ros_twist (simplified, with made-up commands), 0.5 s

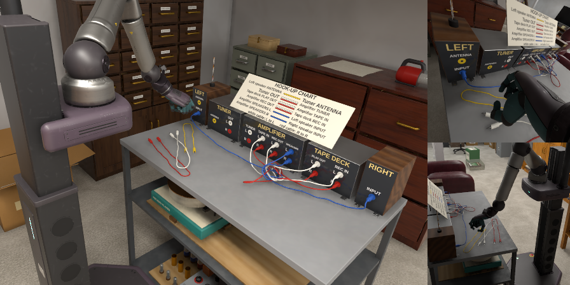R 558 186 103, 24 17 -96, 66 -75 3, 12, tips 17 28 107, 18 66 108, 6 44 74, -10 40 66, -22 39 60. Base. Camera -349 -902 697, 64 62 -46, 72 -69 6

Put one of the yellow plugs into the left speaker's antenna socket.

twist: {linear: {x: -0.087, y: -0.057, z: 0.019}, angular: {x: -0.02, y: -0.03, z: 0.83}}
gripper: {position: 0.012}
thumb: {thumb_x: 0.000, thumb_y: 0.000, thumb_z: 0.000}
index: {index_x: 0.000, index_y: 0.000, index_z: 0.000}
middle: {middle_x: 0.000, middle_y: 0.000, middle_z: 0.000}
ring: {ring_x: 0.000, ring_y: 0.000, ring_z: 0.000}
little: {little_x: 0.000, little_y: 0.000, little_z: 0.000}
cmd_vel: {linear: {x: 0.000, y: 0.000}, angular: {z: 0.000}}
